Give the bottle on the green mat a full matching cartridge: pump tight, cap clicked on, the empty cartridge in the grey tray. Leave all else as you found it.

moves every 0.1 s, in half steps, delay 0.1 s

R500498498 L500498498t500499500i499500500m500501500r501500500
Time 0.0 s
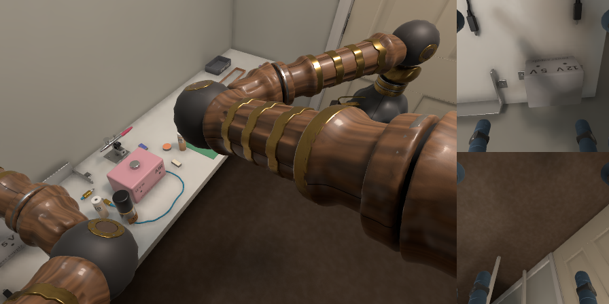C546 R589626381499600503559498581195t500390679i609500679m500609679r391500679e494569339 L366655337500600500514500401195t500610679i610500679m500390679r390500679e459592290

R500496498500496500500 L502494494504500502500t500494500i494500500m500506500r506500500
R500494498500490500500e498486506 L507484490507500509500t500488500i488500500m500512500r512500500
R502490496500480500500e495470512 L511472487513500515500t500489500i489500500m500511500r512500500
R506486498500474500500e499474512 L515462483517500519500t500492500i489500500m500511500r511500500
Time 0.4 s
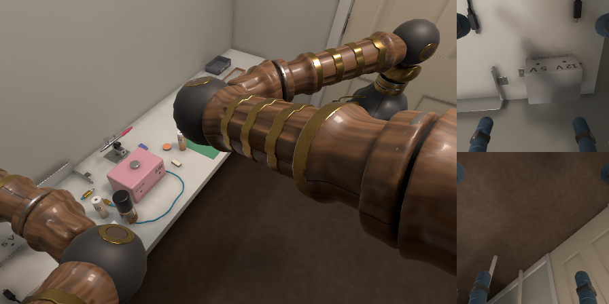C546 R589626382499600503554498584195t500390679i609500679m500609679r391500679e494568340 L367653337495600504514504401181t500600679i600500679m500400679r400500679e462594288

R506486500500470500500e501480510 L518458479518500523500t500495500i489500500m500511500r511500500
R504486500500468500500e497470512 L518456479520500524500t500495500i489500500m500511500r511500500
R504486500500470500500e499472512 L516458479520500524500t500494500i489500500m500511500r511500500
R502486500500470500500 L513462481520500524500t500493500i489500500m500511500r511500500
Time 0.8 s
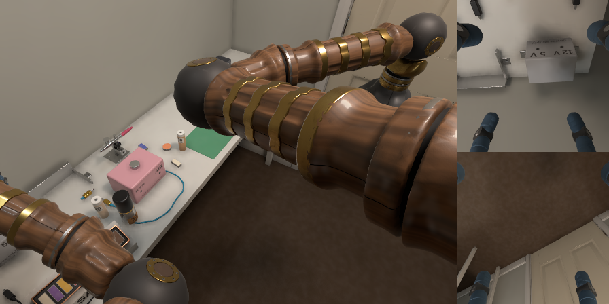C546 R590623382498600503533498594195t500390679i609500679m500609679r391500679e495562343 L370643333478596519511522403160t500592679i587500679m500413679r413500679e476601279

R502488498500476500500 L513468485517500517500t500492500i489500500m500511500r511500500
R502492498500484500500 L509476489511500513500t500491500i489500500m500511500r511500500
R500496500500490500500 L505488492506500506500t500491500i488500500m500512500r512500500
L500496496502500502500t500491500i488500500m500512500r512500500
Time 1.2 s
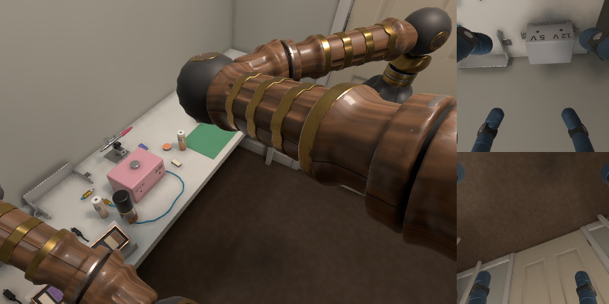C546 R591621382498600502517498599195t500390679i609500679m500609679r391500679e496560345 L372637331466589530508534406136t500582679i574500679m500426679r427500679e485608269

L498498498t500491500i488500500m500512500r512500500
Lt500491500i488500500m500512500r512500500
R500496496 Lt500489500i488500500m500512500r512500500
Lt500488500i488500500m500512500r512500500
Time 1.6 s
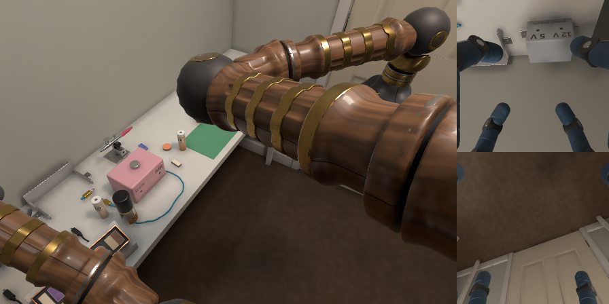C546 R591621383498600502516498599195t500390679i609500679m500609679r391500679e496561345 L372637331466589530508534406109t500570679i559500679m500441679r441500679e485608268

Lt500488500i487500500m500513500r513500500
R500496494 L498498494t500487500i488500500m500512500r512500500
R498494494 Lt500487500i494500500m500506500r506500500
Lt500487500i496500500m500504500r504500500
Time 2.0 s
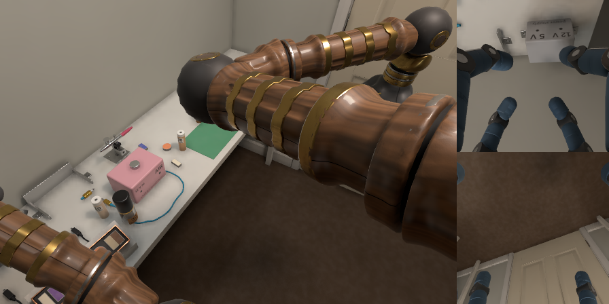C546 R591621382498600502516498599195t500390679i609500679m500609679r391500679e496560345 L372636331466589530508534406079t500554679i544500679m500456679r456500679e485608268

Lt500494498i490500497m500510497r510500497
R500498496 Lt500499500i499500500m500501500r501500500
Lt500497499i497500499m500503499r503500499
Lt500501501i504500501m500496501r496500501 B500498501
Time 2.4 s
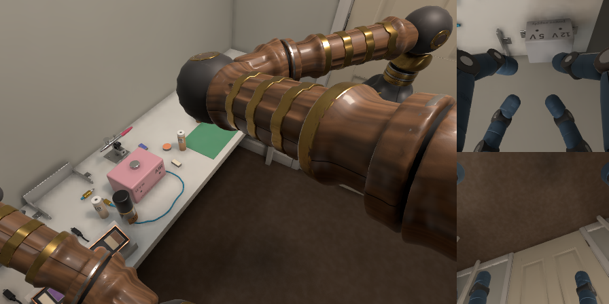C546 R591621382498600502516498599195t500390679i609500679m500609679r391500679e496560345 L372636331466589530508534406065t500546679i539500678m500461678r461500678e485608268

Lt500499500i501500500m500499500r499500500 B500495504
Lt500490496i486500494m500514494r514500494 B500490507
L502498498t500497500i501500500m500499500r498500500 B501485511
Lt500494499i493500498m500507498r507500498 B501480514
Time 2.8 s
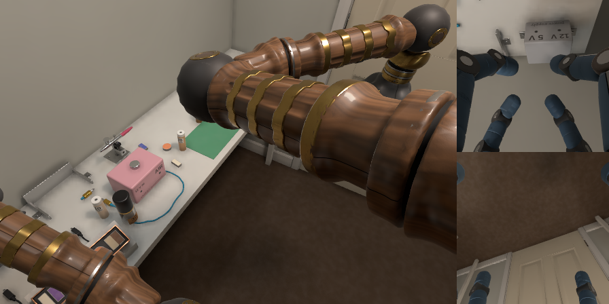C546 R591621384498600502515498599195t500390679i609500679m500609679r391500679e496560346 L372637330465589529509534406060t500542678i537500677m500463677r463500677e487608269

Lt500503502i509500503m500491503r491500503 B501475517
Li506500502m500494502 B501471520
B501467524
B501463527
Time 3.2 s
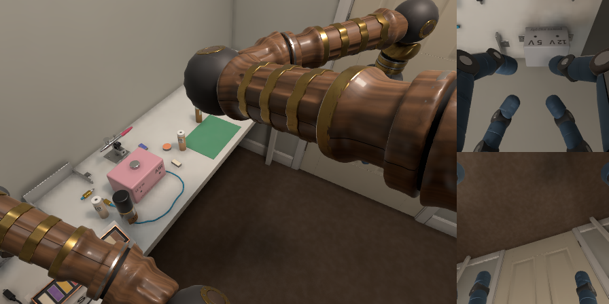C546 R591621395498600502509498600195t500390679i609500679m500609679r391500679e498560350 L376636328464589527515534407061t500541678i540500678m500460678r460500678e493608273

B502459529
B503456531
B503453534
B503450536
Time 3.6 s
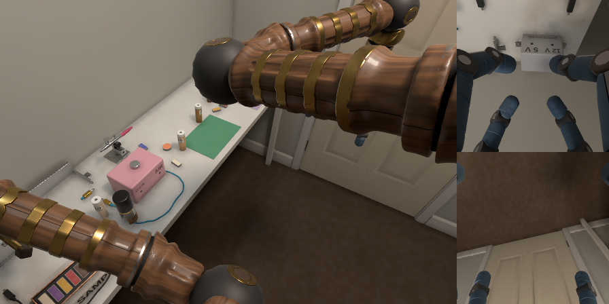C546 R589621411497600502499498600195t500390679i609500679m500609679r391500679e501560358 L382636324461589524523534409063t500541679i541500679m500459679r458500678e503608280

B503447538
B503444540
B503442542
B503440543
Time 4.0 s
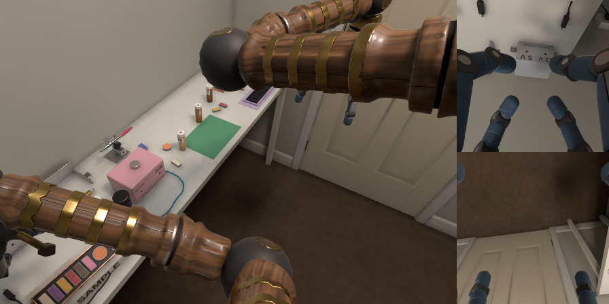C546 R584621432497600501487498599195t500390679i609500679m500609679r391500679e504560368 L389636321459589519534534412063t500541679i541500679m500459679r458500678e514608291

B503439543
B504438544
B504437545
B504437546
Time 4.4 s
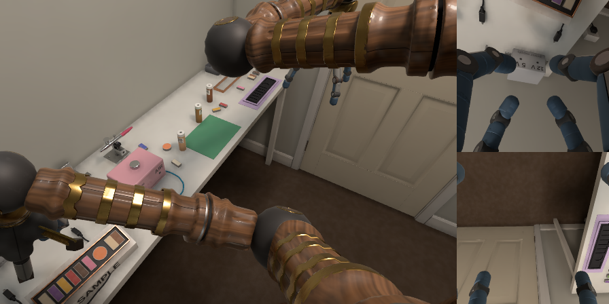C546 R577621455497600501474498596195t500390679i609500679m500609679r391500679e505560380 L398636318456589513546534418063t500541679i541500679m500459679r458500678e526608306

R500498498502500500500 B504437545
B504437545
B504438544
B504439543
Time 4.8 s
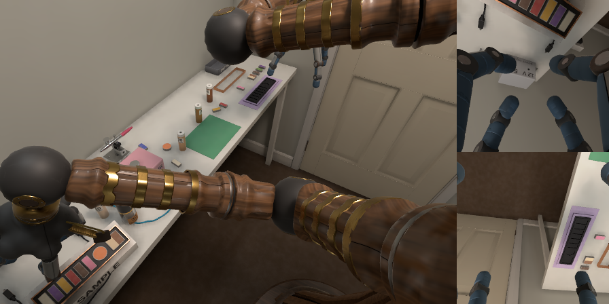C546 R565621478497600501460498592195t500390679i609500679m500609679r391500679e505560393 L408636316455589507557534425063t500541679i541500679m500459679r458500678e536608323

B503441542
B503443542
B503445540
B503447538
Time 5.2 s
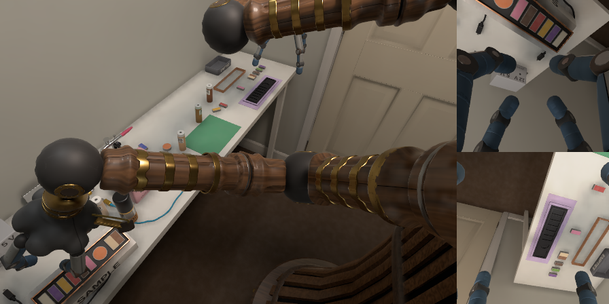C546 R553621495497600501450498587195t500390679i609500679m500609679r391500679e503560405 L416636316455589501565534432063t500541679i541500679m500459679r458500678e543608339

B503450536
B503453534
B502456531
B501460528
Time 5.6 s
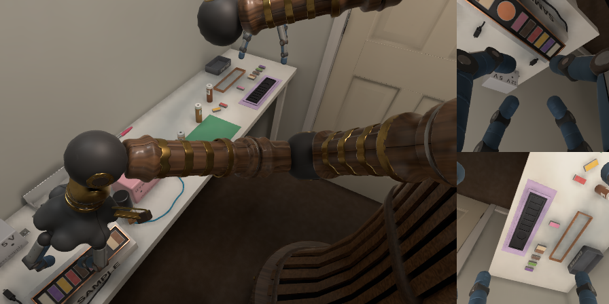C546 R538621511497600500439498580195t500390679i609500679m500609679r391500679e500560415 L424636317455589496573534441063t500541679i541500679m500459679r458500678e547608354

B501464526
B502468523
B501472520
B501477517
